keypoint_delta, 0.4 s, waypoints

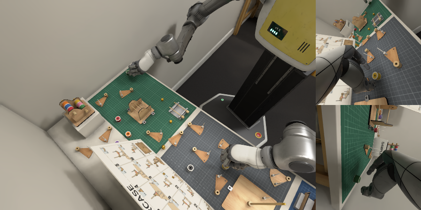R -165 691 618, -80 52 31, -37 0 -93, 22, tips 14 24 134, 16 77 135, 7 47 80, -11 44 72. L 248 685 131, -11 97 -22, 89 0 -45, 22, tips 14 -25 134, 16 -78 135, 7 -47 81, -10 -43 71. Base. Camera 737, -3 87 50, 100 4 0

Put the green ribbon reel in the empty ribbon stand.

R484526500498500496502500504t500503499i500496500m500501498r501500498 L492527499497501502505501498t500496500i500503499m500499498r500499499 B500500500
